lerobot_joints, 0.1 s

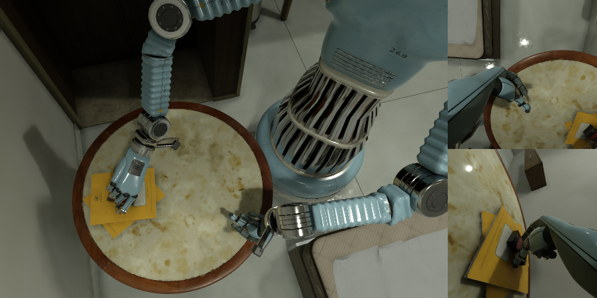R joints 62 65 -103 69 -42 -26 117, 634 -426 529, 18 -47 -87, 94 35 1, 32, tips 17 50 128, 16 128 128, 7 68 82, -9 63 69, -21 61 60. L joints 57 20 -46 76 57 -76 138, 550 -98 592, -3 -93 -36, -1 -36 93, 32, tips 16 -65 127, 25 -113 128, 7 -114 128, -11 -114 122, -27 -117 106. Torso joints 227. Camera 757 -65 1501, -38 -17 -91, -49 87 4
{"right_j1.pos": 61.8, "right_j2.pos": 65.1, "right_j3.pos": -102.7, "right_j4.pos": 69.4, "right_j5.pos": -41.5, "right_j6.pos": -26.2, "right_j7.pos": 116.9, "right_grip.pos": 29, "right_thumb_x.pos": 17.2, "right_thumb_y.pos": 50.4, "right_thumb_z.pos": 128.1, "right_index_x.pos": 16.1, "right_index_y.pos": 128.3, "right_index_z.pos": 127.7, "right_middle_x.pos": 7.2, "right_middle_y.pos": 68.5, "right_middle_z.pos": 81.6, "right_ring_x.pos": -9.2, "right_ring_y.pos": 62.8, "right_ring_z.pos": 69.4, "right_little_x.pos": -20.9, "right_little_y.pos": 61.1, "right_little_z.pos": 60.2, "left_j1.pos": 57.1, "left_j2.pos": 19.9, "left_j3.pos": -46.4, "left_j4.pos": 75.8, "left_j5.pos": 57.1, "left_j6.pos": -76.2, "left_j7.pos": 138.1, "left_grip.pos": 30, "left_thumb_x.pos": 16.4, "left_thumb_y.pos": -64.6, "left_thumb_z.pos": 127.0, "left_index_x.pos": 24.7, "left_index_y.pos": -113.2, "left_index_z.pos": 128.0, "left_middle_x.pos": 6.6, "left_middle_y.pos": -113.7, "left_middle_z.pos": 127.5, "left_ring_x.pos": -11.2, "left_ring_y.pos": -114.2, "left_ring_z.pos": 122.2, "left_little_x.pos": -27.3, "left_little_y.pos": -117.1, "left_little_z.pos": 105.8, "t1.pos": 227.1}

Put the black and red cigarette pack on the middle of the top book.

{"right_j1.pos": 61.9, "right_j2.pos": 65.2, "right_j3.pos": -102.7, "right_j4.pos": 69.4, "right_j5.pos": -41.4, "right_j6.pos": -26.1, "right_j7.pos": 116.8, "right_grip.pos": 30, "right_thumb_x.pos": 16.5, "right_thumb_y.pos": 48.8, "right_thumb_z.pos": 128.1, "right_index_x.pos": 16.1, "right_index_y.pos": 129.2, "right_index_z.pos": 127.7, "right_middle_x.pos": 7.5, "right_middle_y.pos": 68.8, "right_middle_z.pos": 80.9, "right_ring_x.pos": -9.2, "right_ring_y.pos": 62.8, "right_ring_z.pos": 71.8, "right_little_x.pos": -19.9, "right_little_y.pos": 60.6, "right_little_z.pos": 61.3, "left_j1.pos": 57.1, "left_j2.pos": 19.9, "left_j3.pos": -46.4, "left_j4.pos": 75.8, "left_j5.pos": 57.1, "left_j6.pos": -76.2, "left_j7.pos": 138.1, "left_grip.pos": 30, "left_thumb_x.pos": 16.5, "left_thumb_y.pos": -64.8, "left_thumb_z.pos": 126.6, "left_index_x.pos": 24.7, "left_index_y.pos": -113.1, "left_index_z.pos": 128.0, "left_middle_x.pos": 6.6, "left_middle_y.pos": -113.9, "left_middle_z.pos": 127.1, "left_ring_x.pos": -11.1, "left_ring_y.pos": -113.9, "left_ring_z.pos": 122.1, "left_little_x.pos": -27.9, "left_little_y.pos": -117.4, "left_little_z.pos": 105.8, "t1.pos": 227.1}
